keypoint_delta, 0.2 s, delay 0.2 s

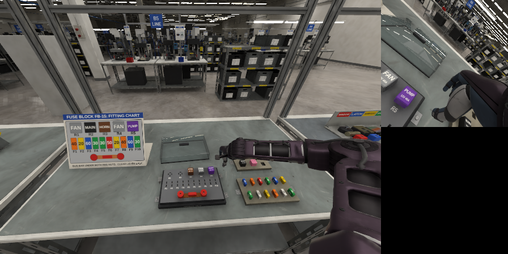R 160 513 426, -1 100 0, -7 0 100, 27, tips 13 12 104, 13 66 105, 6 37 62, -8 34 54, -18 33 48. Base. Head -14 35. Camera 601, 0 58 81, 100 0 0

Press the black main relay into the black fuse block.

R598507521500499505502499496t500500500i500500500m500500500r500500502l501500502 B500500500 E499500
